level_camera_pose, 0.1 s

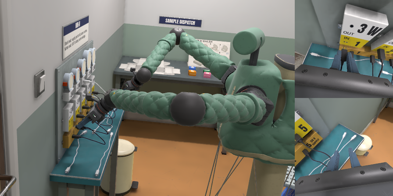R -84 684 2036, -51 71 49, 69 0 73, 28. L -255 673 1485, -71 70 5, 7 1 100, 17. Base. Camera 1591, 3 33 94, 100 -8 0
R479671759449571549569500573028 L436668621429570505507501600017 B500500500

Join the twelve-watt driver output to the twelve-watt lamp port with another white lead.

R479671759449571549569500572028 L436668621429570505507501600000
